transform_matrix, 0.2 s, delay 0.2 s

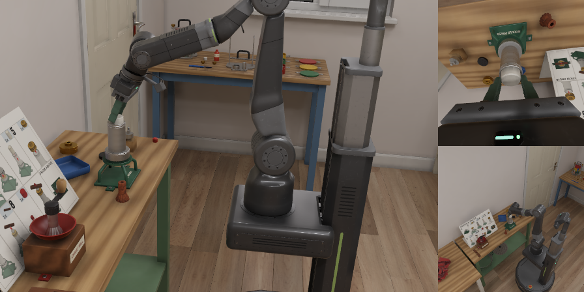R 523 -21 207, 39 -2 -92, 5 100 -1, 42. Base. Camera 89 1390 737, 8 -92 -39, -99 -11 5
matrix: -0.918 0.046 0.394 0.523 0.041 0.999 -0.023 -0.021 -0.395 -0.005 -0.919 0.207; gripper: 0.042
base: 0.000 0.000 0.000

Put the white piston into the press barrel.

matrix: -0.918 0.046 0.395 0.523 0.040 0.999 -0.023 -0.020 -0.396 -0.005 -0.918 0.202; gripper: 0.055
